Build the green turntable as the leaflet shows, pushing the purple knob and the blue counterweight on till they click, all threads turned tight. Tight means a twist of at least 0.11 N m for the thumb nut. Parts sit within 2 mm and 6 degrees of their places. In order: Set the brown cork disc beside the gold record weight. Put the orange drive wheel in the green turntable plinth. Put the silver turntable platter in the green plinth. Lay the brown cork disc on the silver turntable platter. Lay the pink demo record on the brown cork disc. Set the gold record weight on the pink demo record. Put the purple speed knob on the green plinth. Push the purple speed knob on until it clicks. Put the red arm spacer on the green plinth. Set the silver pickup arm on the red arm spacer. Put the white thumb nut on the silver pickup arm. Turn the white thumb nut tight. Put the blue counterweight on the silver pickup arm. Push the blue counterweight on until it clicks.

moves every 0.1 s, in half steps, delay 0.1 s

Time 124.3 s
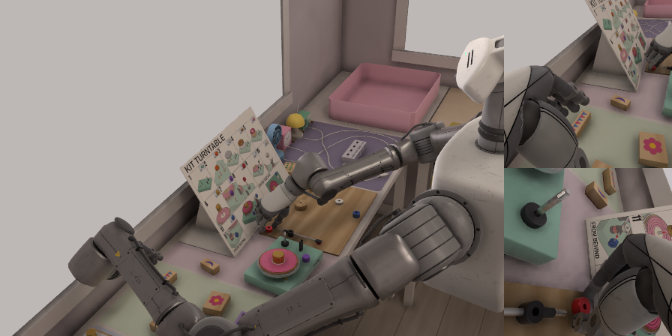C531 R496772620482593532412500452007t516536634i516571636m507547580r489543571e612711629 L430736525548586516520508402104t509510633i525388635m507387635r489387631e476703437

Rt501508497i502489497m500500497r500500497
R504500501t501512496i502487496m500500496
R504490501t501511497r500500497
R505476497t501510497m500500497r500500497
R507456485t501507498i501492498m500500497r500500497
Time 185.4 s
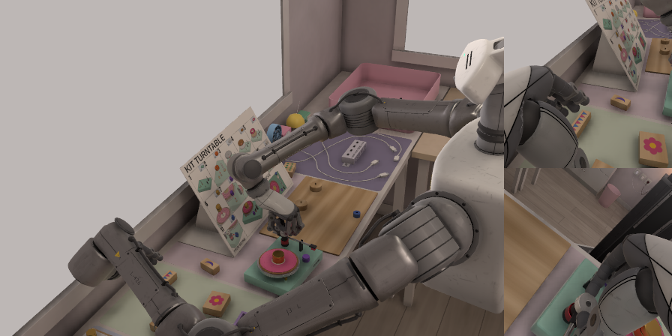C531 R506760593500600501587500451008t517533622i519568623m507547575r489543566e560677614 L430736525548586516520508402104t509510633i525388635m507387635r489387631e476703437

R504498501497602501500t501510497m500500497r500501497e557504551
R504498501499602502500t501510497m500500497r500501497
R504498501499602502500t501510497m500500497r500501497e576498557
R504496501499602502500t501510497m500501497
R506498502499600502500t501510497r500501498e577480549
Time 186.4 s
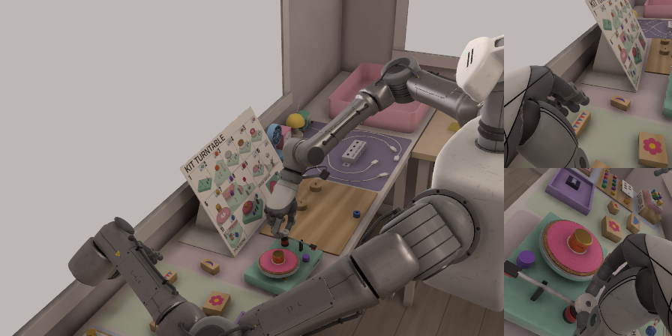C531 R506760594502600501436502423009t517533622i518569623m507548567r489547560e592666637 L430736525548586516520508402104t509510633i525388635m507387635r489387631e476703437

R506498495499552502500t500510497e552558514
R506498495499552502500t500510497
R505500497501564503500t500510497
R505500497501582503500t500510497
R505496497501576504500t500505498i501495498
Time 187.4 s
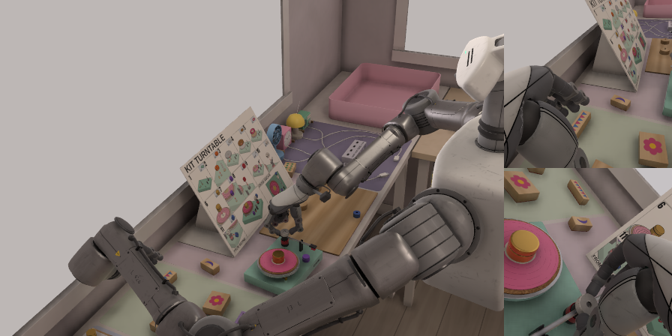C531 R507760594501600500400501497012t516531623i518571624m507548567r489547560e608691637 L430736525548586516520508402104t509510633i525388635m507387635r489387631e476702437

Rt500497500i500503500
R502498501500476500500
R503500499500436500500i500501500m500499503r500499502
R502498501499418502500m500499506r500498506
R499494504499428502500m500500506r500497507
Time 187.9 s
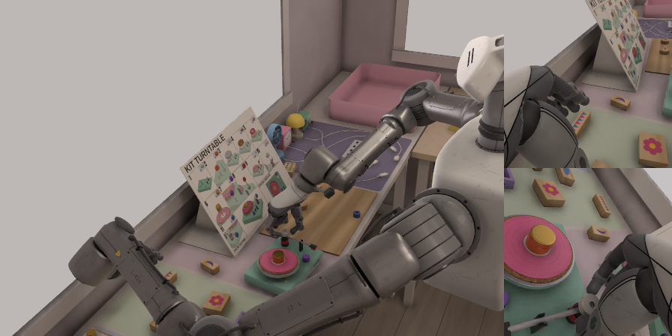C531 R507760593501600501405501467016t516529623i518573624m507548569r489546562e607685639 L430736525548586516520508402104t509510633i525388635m507387635r489387631e476702437

R499494504500440500500m500500507r500498507
R501494504500446500500m500500506r500499505e429416484
R499494504500444500500m500499505
R501496498500438500500m500500503
R504496495498436499500r500500501
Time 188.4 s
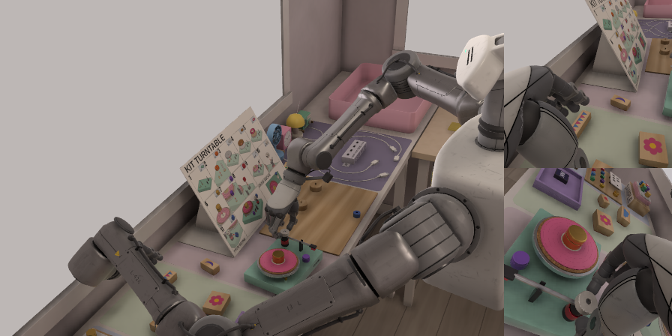C531 R506760595499600501438501422015t516528623i518573624m507547579r489544570e593663638 L430736525548586516520508402104t509510633i525388635m507387635r489387631e476702437

R503496497499426497500
R501496498501410498500
R501496496501400498500e419534452
R501498496499396497500
R501496498501396498500e409516434
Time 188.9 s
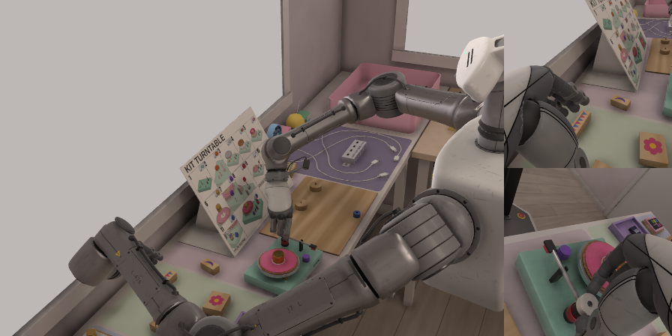C531 R506760594499600500512501401015t516528623i518573624m507547580r489544571e581674631 L430737525548586516520507402104t509510633i525388635m507387635r489387631e476703437

R503494499501398498500
R504496499503398499500e423504432
R504498499503398499500t500501500
R503498499503396499500t501504500i500496500e442498442
R503498499503398499500t501506500i500495500
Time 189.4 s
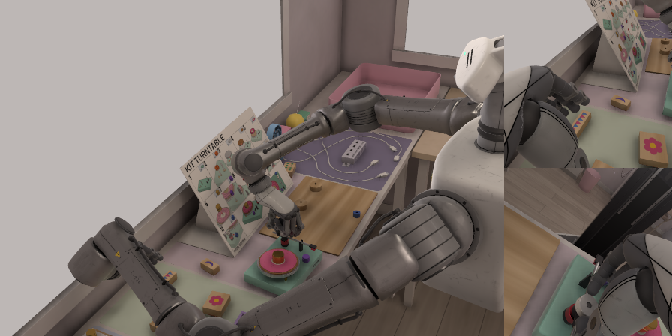C531 R507760593499600499588500453015t516529623i518573624m507547580r489544571e562676616 L430736525548586516520508402104t509510633i525388635m507387635r489387631e476703437

R502496501503424499500i500495500
Rt500501499i500499499
Rt500505498i501495498m500500499r500500499
R504498501502502501500t501508497i502491496m500500496r500500497
R502498501502528501500t501510497i502490496
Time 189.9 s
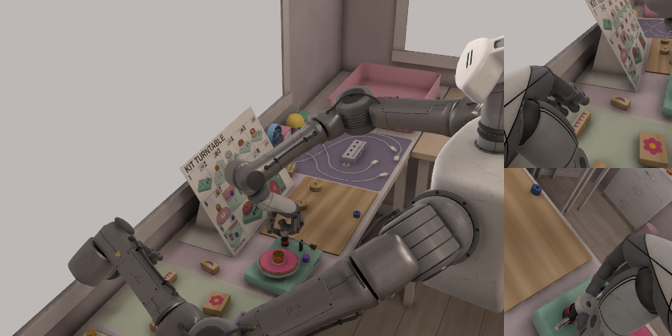C531 R506760593500600500600500494010t517532622i518570624m507547579r489544571e557675611 L430736525548586516520508402104t509510633i525388635m507387635r489387631e476703437

R502498501500568500500t501510497m500500497r500500497e512506510
R504498501499594502500t500510497m500500497r500500497
R503496503499600502500t501510497m500500497r500500497
R503496503497602501500t501510498m500500497r500501497e548506546
R504498501497602501500t501510498m500500497r500501497
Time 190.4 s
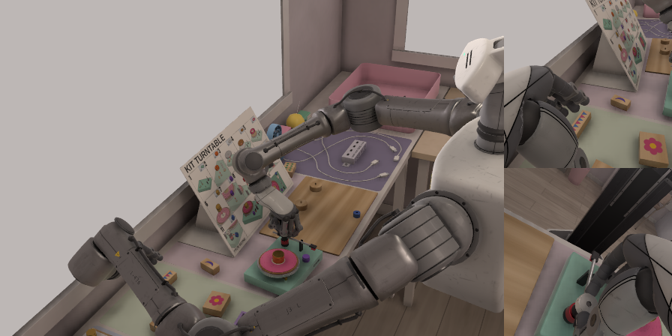C531 R506760594500600501572501431009t517533622i519569623m507547573r489544566e563676617 L430736525548586516520508402104t509510633i525388635m507387635r489387631e476703437

R504498501499602502500t501510497m500500497r500501497e568494557
R504498501499602502500
R504498501497602501500t501510497m500501497r500501498
R504498501497602501500e572476545
R504498501497594503500
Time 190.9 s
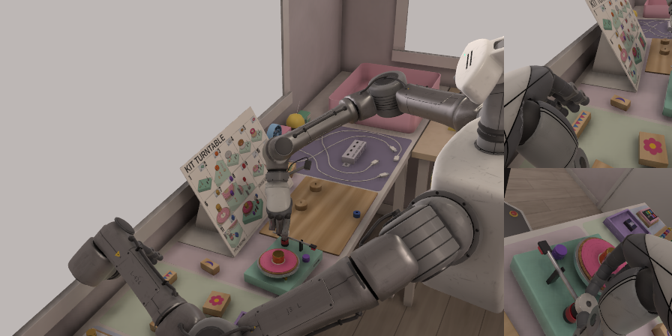C531 R506760594501600501486502401009t517533622i519568623m507548569r489545562e582674632 L430736525548586516520508402104t509510633i525388635m507387635r489387631e476703437

R504496501499582504500t501510497r500501499
R503498503499574502500e514438510
R503498503499566502500e506446506 Le499498510
R505498497499554504500e532510512
R506498494497548503500e561576519 Le496504505
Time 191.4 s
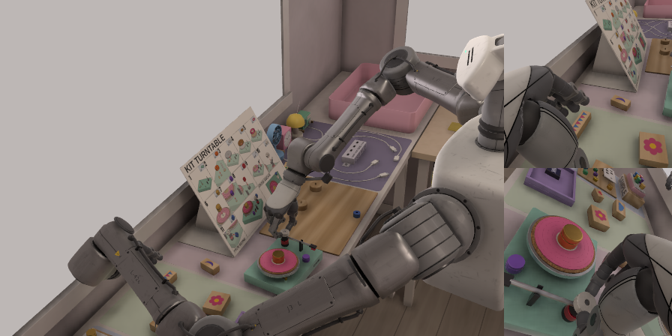C531 R506760594501600501425502433009t517534622i519569623m507548568r489547560e591660637 L430737525548586516520508402104t509510633i525388635m507387635r489387631e476702437

R505498497499550504500
R505500497499562502500
R503498497501582503500e555628486
R501498503501576504500t500505499i500496499
R503496505501542504500t500499500i500501500
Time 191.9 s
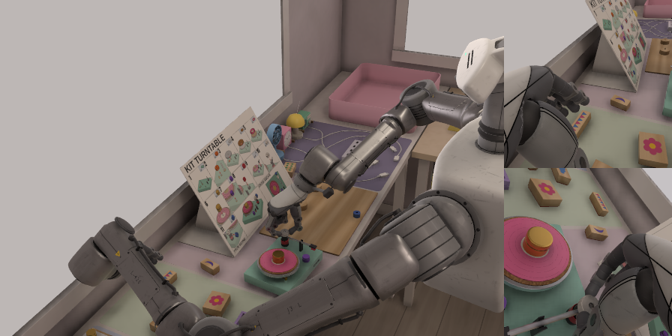C531 R507760593501600500401501486009t517533622i519568623m507548568r489547560e606685639 L430736525548586516520508402104t509510633i525388635m507387635r489387631e476703437

R501498504501514503500
Rt500499500
Ri500501500
Rt500499500
Rt500498500i500503500
R504500499501480498500
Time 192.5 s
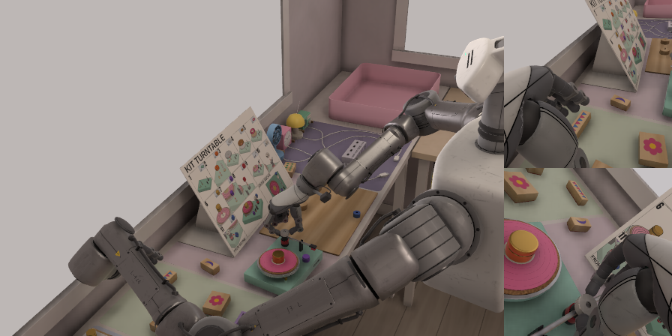C531 R507760594499600500400499497013t516531623i519571623m507548568r489547560e609692637 L430736525548586516520508402104t509510633i525388635m507387635r489387631e476703437

R505500497499442497500t500498500i500501500m500500502r500499502
R503498499498424499500i499500500m500499506r500498505
R499494502498430499500m500500506r500497507
R501494504500438500500m500500507r500498507
R501494504500442500500t501504500i500498501m500499507r500499506e437420489
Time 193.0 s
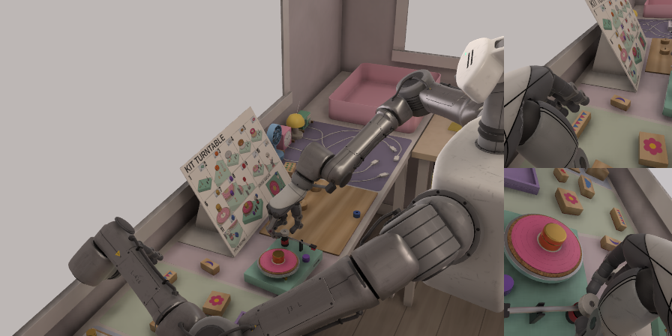C531 R507760594501600500412501452016t516528623i518572623m507548573r489544565e602675640 L430736525548586516520507402104t509510633i525388635m507387635r489387631e476703437

R499496502500442500500t501506500i500496501e456474486
R501496496498440499500t501506499i500501500e473528485
R504496495498448499500t501506500
R505496497498472499500t500504499i500495499
Rt501508497i501490497m500500497r500501498
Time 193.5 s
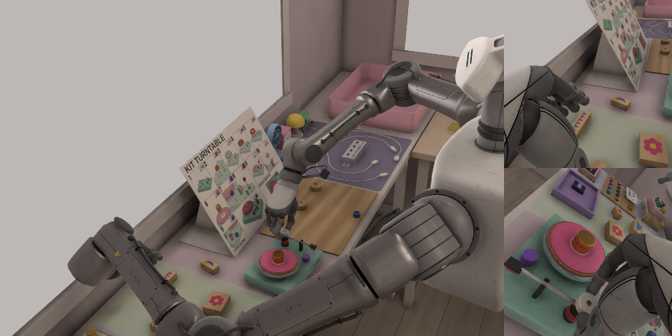C531 R507760594500600500448500414010t517533623i518573624m507547580r489543571e593669637 L430736525548586516520508402104t509510633i525388635m507387635r489387631e476702437

R501498496t501512495i502485495r500500497
R501498498500510500500t501511496i502489495m500500496r500500497
R502498501502534501500t500507498i501494498m500500497r500500497
R501498503502552501500t501507498i501495498m500500497r500500497
R504498501500558500500t501507498m500500497r500500497e524496510
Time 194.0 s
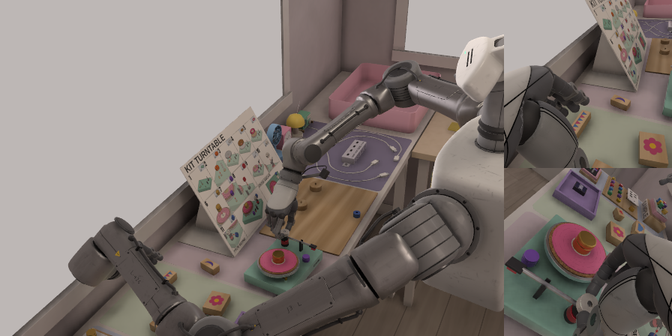C531 R507760594501600500442501419008t517534622i518570623m507547576r489544568e593668638 L430736525548586516520508402104t509510633i525388635m507387635r489387631e476702437

R506498495498560499500t501508498i501493498m500500497r500501497e551558512
R506498495499564502500t501509497i501492497m500500497r500501497e565602506
R504500499501570503500t501511496i501491496m500500497r500501497
R501500503501580503500t501513496i501490496m500500497r500501497
R501498504501572503500t501513496i501489496m500501498
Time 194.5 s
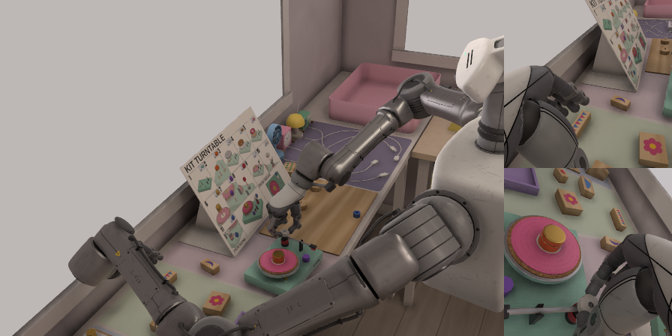C531 R507760593502600500407501464007t517534622i518569623m507547571r489545563e606682639 L430736525548586516520508402104t509510633i525388635m507387635r489387631e476703437

R501498504501540503500t501513496m500501498r500501499
Rt501513495m500501499r500501499
Rt501513496m500501499
Rt501513496
Rt501507498i501494498
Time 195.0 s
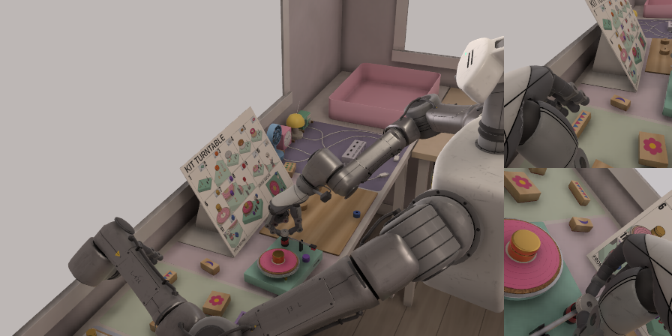C531 R507760594500600500400500496010t517532623i518569623m507548568r489546560e610694636 L430736525548586516520508402104t509510633i525388635m507387635r489387631e476703437

Rt500501500i500499500m500499500
Rt500499500i500501500
hold
Rt500500499i500501500
Rt500499500i500501500
Rt499496500i499504500
Rt499495500i499504500
Rm500500502r500499502
Ri500500499m500499506r500499506
R503498499i500499500m500499509r500499507
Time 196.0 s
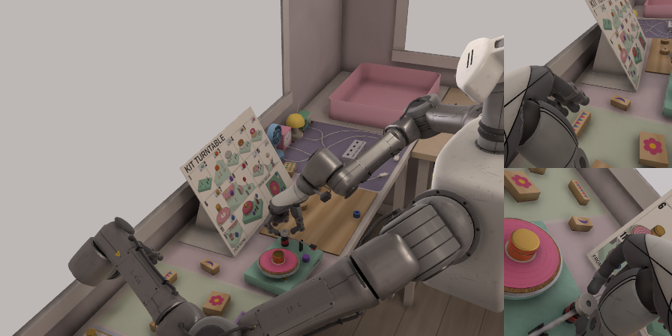C531 R507760594500600500400500496018t516527622i517575623m507547568r489546560e610694637 L430736525548586516520508402104t509510633i525388635m507387635r489387631e476703437

Rr500499506
Rt500501500m500501506r500499505
Rr500499504
hold
R502492501
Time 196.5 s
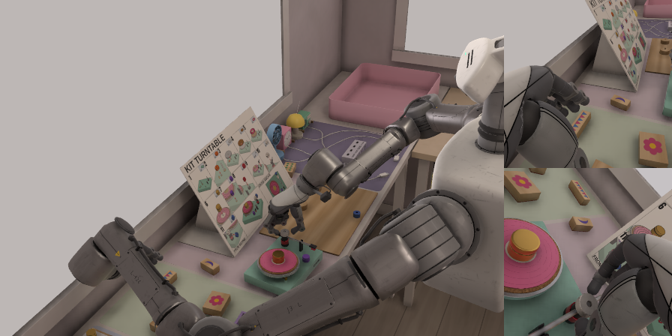C531 R507760594500600500400500496017t516527622i517574623m507547579r489544570e610694636 L430736525548586516520508402104t509510633i525388635m507387635r489387631e476703437

R502476501
R503472499
R503484499
hold
R502498501
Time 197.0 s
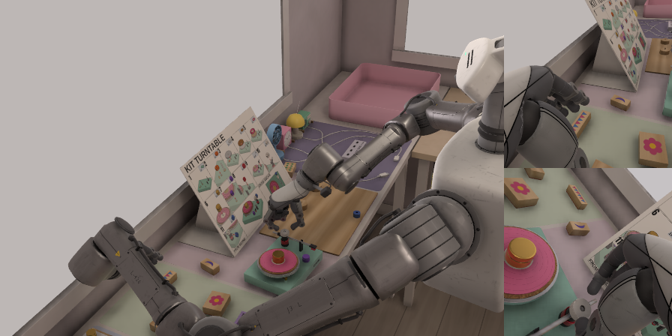C531 R507756594500600500400500496017t516527622i517574623m507547580r489544571e609692637 L430736525548586516520508402104t509510633i525388635m507387635r489387631e476703437

hold
Rt500499500i500501501
Rt499494505i499509507
Rt496482511i498522512
Rt494470511i499531509
Rt495470504i501524503
Rt497481499i501514499
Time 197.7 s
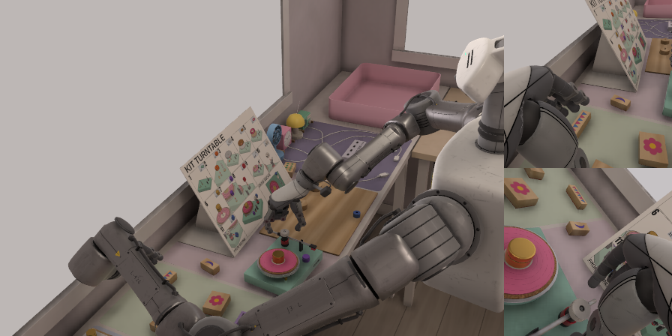C531 R507756594500600500400500496047t512509634i515598636m507547580r489544571e609692637 L430736525548586516520508402104t509510633i525388635m507387635r489387631e476703437

hold
hold
hold
hold
R510492507496500501500t501504501i500494501
R518486516490498499500t501508501i500490501
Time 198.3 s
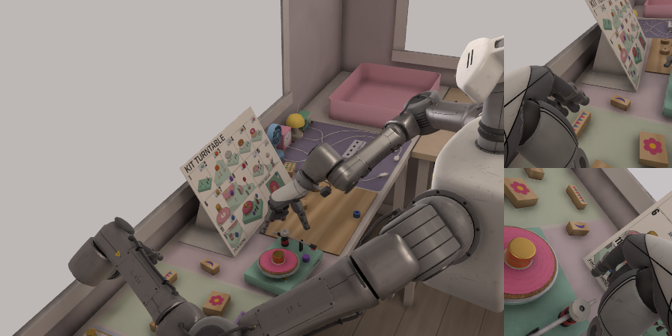C531 R507756594500600500400500496073t509490633i516612634m507547580r489544571e609692637 L430736525548586516520508402104t509510633i525388635m507387635r489387631e476703437

R528488525485496500500t502510500i500489500
R536492534482496498500t502510500i500490500
R544496541480494498500t502509500i500490500
R547498546477494499500t502509500i500490500
R548504548477494499500t502510500i500489500
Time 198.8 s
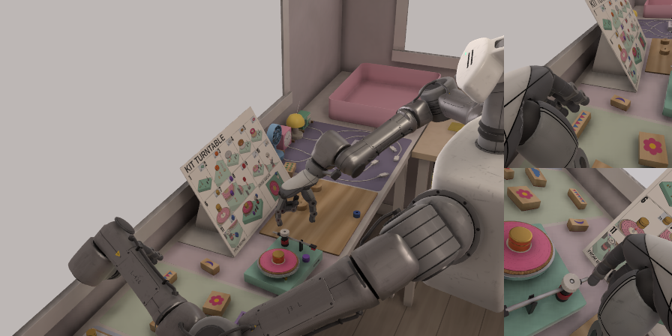C531 R516754602502599484400501491049t511506634i516593635m507547580r489544571e620684642 L430736525548586516520508402104t509510633i525388635m507387635r489387631e476703437

R550506549478494497500t502510500i500489500
R550508549480496498500t502510500i500489500e520444510
R550508549480496496500t502509500i500489500e517454507
R550510549480496496500t501508500i500495500
R551510545480494496500t501507500i500496500
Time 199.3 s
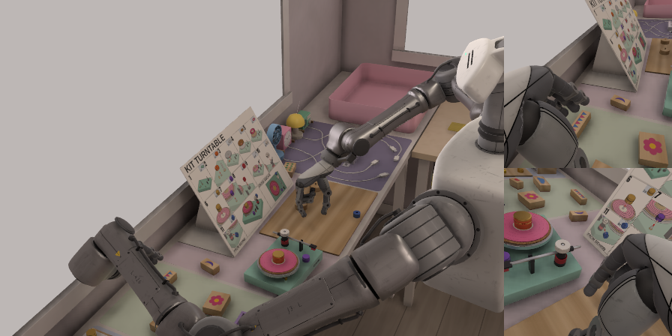C531 R529756615504594465401500487025t514521634i517576635m507547580r489544571e630670645 L430736525548586516520507402104t509510633i525388635m507387635r489387631e476703437

R551510545480494496500t500499500i500497500
R549510545478494495500t500504499i501490498m500500499r500500499
R549512545478494495500t500501500i499499500m500500501r500499500
R549514545480494496500i499500500
R550514543480494496500t500507499i500496499m500500499r500500499
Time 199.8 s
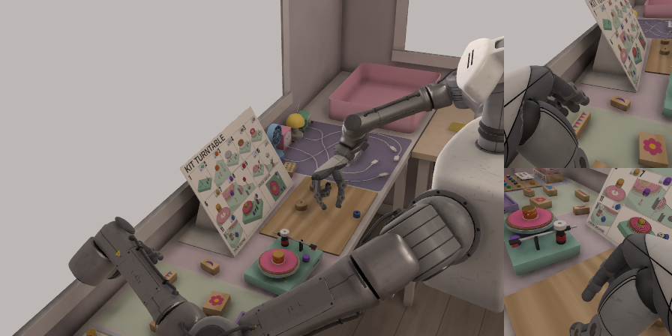C531 R542759627509585449402500483017t514526634i517571635m507547580r489543571e638676644 L430736525548586516520508402104t509510633i525388635m507387635r489387631e476703437

R550514543480494496500t500501500i500502500m499500500r500500501e491530495
R547516544481494494500t500501501r500500501
R545516543483494495500t500499501
R541516538485494495500
R535512530487496496500
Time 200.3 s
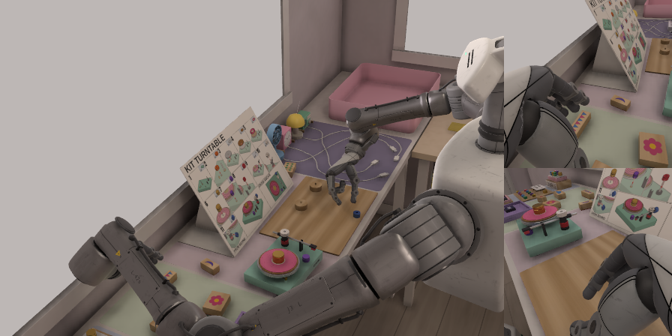C531 R555763639514575435403499478016t515528634i517573635m506547580r489543572e638684642 L430736525548586516520507402104t509510633i525388635m507387635r489387631e476703437

R525510520492498498500
R517506514496498499500
R509502505
hold
hold
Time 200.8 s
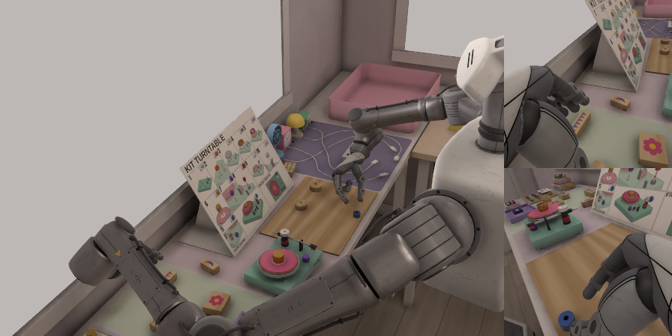C531 R560765643517570431403499476016t515528634i517573635m506547580r489543572e635688641 L430736525548586516520507402104t509510633i525388635m507387635r489387631e476703437

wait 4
R499498497
hold
hold
hold
R508516481
R513534464501500498500
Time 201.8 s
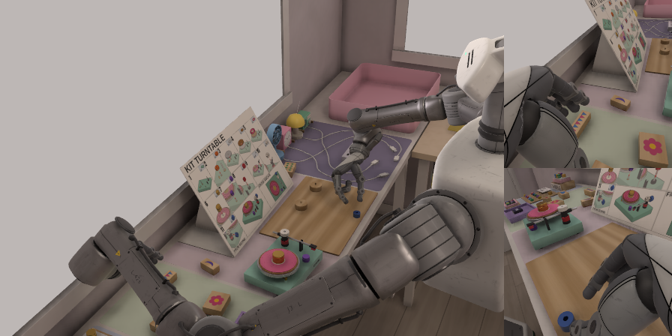C531 R560765643517571431403499476016t515528634i517573635m506547580r489543572e635688641 L430736525548586516520507402104t509510633i525388635m507387635r489387631e476703437

R514534462e508512496
R509524471t501503500i499500500e503506497
R505512485t501506500i500497500
R502504494t501506500i500496500
Rt501506500i500496500
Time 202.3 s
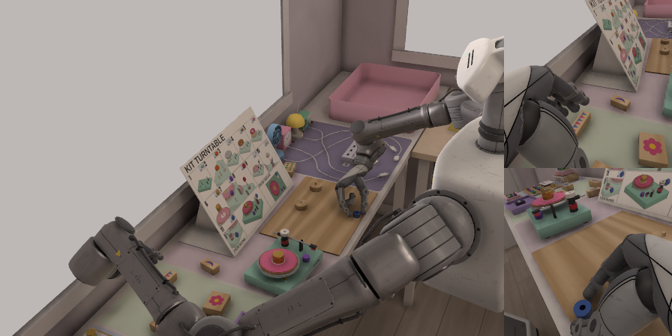C531 R562772636518571431403500476014t515530635i516572635m506547580r489543572e638690640 L430736525548586516520507402104t509510633i525388635m507387635r489387631e476703437

Rt501506499i500496500
Rt501507499i500496500
Rt501507499i500498500
Rt501507498i501496499r500500499
Rt502514495i502488496m500500497r500500497
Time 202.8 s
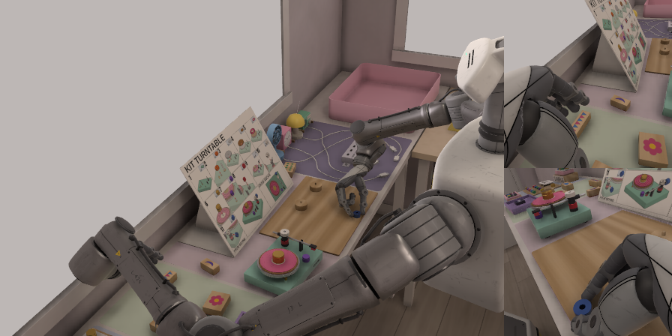C531 R562772636518571431403501476008t516533635i517569636m506547580r489543572e638690640 L430736525548586516520507402104t509510633i525388635m507387635r489387631e476703437

Rt502521493i503480493
R501496496t502522493i503480493m500500496r500500497
R501488496t502522493m500500497r500500497
R499478497502500501500t501518494i502484494m500500497r500500497
R488468490511496504500t501511497i501490497m500500497r500500497
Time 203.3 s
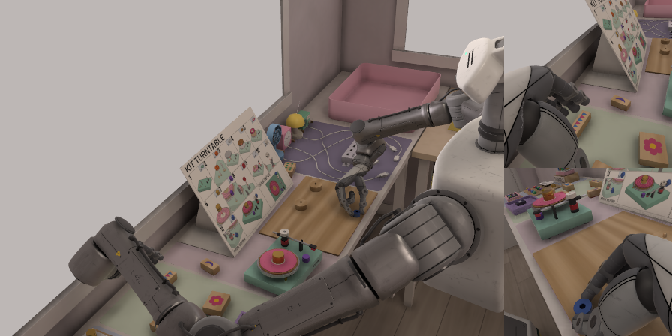C531 R562771636518571431403501476006t516535634i517567635m506547575r489543567e638690640 L430736525548586516520507402104t509510633i525388635m507387635r489387631e476703437

R476462482523488507500t501509498i501492498m500500497r500501497
R460462473534482511500t501509498m500500497r500501497
R449464463543478516500t501510497m500500497r500501497
R440466456544476520500t501511497i501490497m500500497e484458510
R437468453545476522500t501513496i501487496m500500497r500501498e476460509
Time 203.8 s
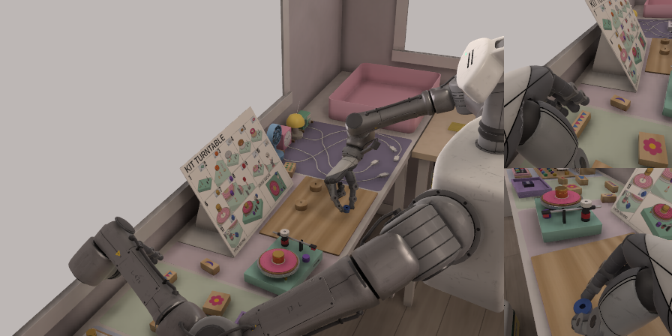C531 R552763630518589457408501462007t516535634i517568635m507548571r489544562e640680643 L430736525548586516520507402104t509510633i525388635m507387635r489387631e476703437

R433472452545478522500t501514495i502485495m500501498r500502499
R433476452542478526500t502517494i503483494
R431478451542476528500t501519494i503481494r500501499
R432480450541476530500t502521493i503480493
R432484450541476531500t502521493
